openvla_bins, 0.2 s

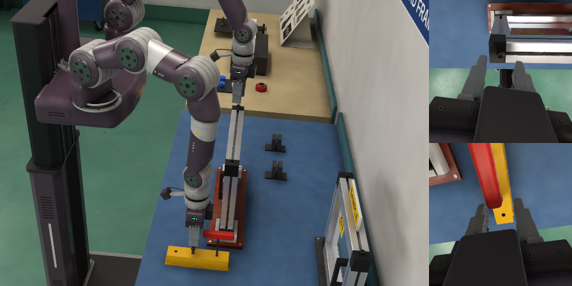R -55 264 1555, -5 83 55, -8 55 -83, 40. L 78 -152 1774, -7 83 55, -26 52 -81, 40. Base. Camera 1191, 6 -83 -55

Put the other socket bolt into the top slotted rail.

125 143 140 128 128 128 77 128 128 128 128 128 128 109 128 128 128
